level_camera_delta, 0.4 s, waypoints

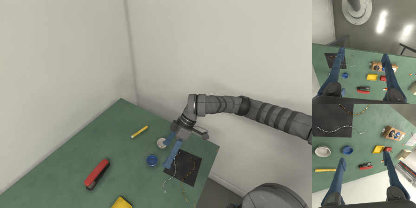R 39 600 320, -44 84 -31, -5 -37 -93, 124. L 196 559 55, 0 100 0, -57 0 -82, 124. Camera 1635, -1 69 72, 100 1 0

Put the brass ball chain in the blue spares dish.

R659629538544474452500 L500500500500500500500
